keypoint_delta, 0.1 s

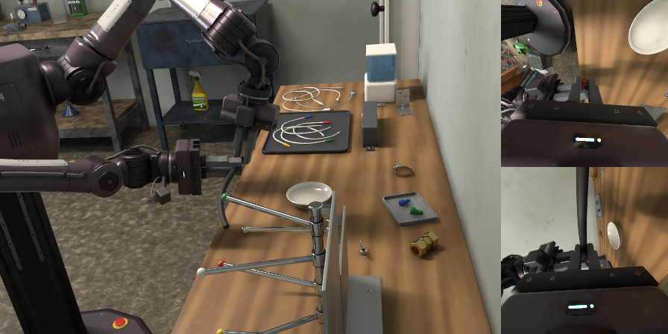R -85 476 967, 99 12 5, -13 98 13, 11. L -71 467 993, -29 95 -13, 91 23 -34, 13. Camera 612, -5 44 89, 99 11 0

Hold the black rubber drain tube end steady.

R500500501498511501501489498 L502499505488497504511503496
